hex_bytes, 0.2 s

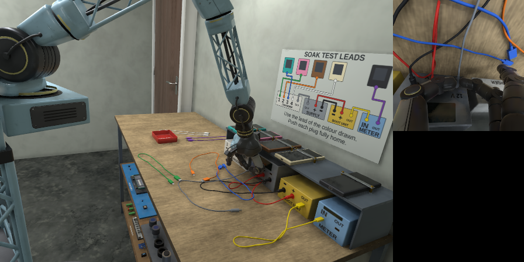R 243 449 893, 25 94 24, -53 -7 84, 4, tips 0 -16 157, 30 95 176, 0 11 162, -30 94 176. Base. Camera 489, 2 32 95, 100 -7 0

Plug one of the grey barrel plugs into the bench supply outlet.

85A8177F984683F7F2EF78007D38018008177FB80082A801800800800800800800
